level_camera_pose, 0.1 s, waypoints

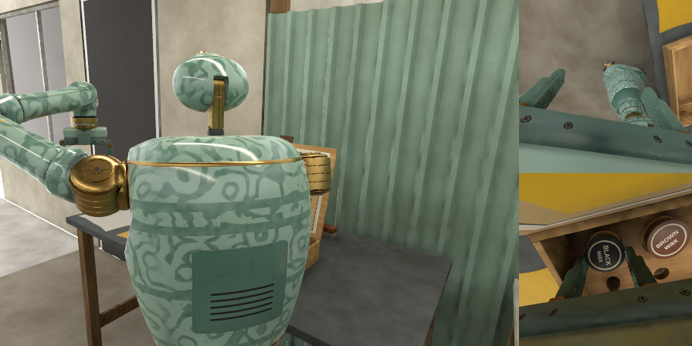R -102 547 1319, 0 100 1, 81 1 -58, 54. L -510 245 1008, 0 100 0, 94 0 34, 110. Base. Camera 599, 1 23 97, 100 -4 0
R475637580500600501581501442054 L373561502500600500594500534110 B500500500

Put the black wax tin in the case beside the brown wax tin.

R475639580500600501582501442048
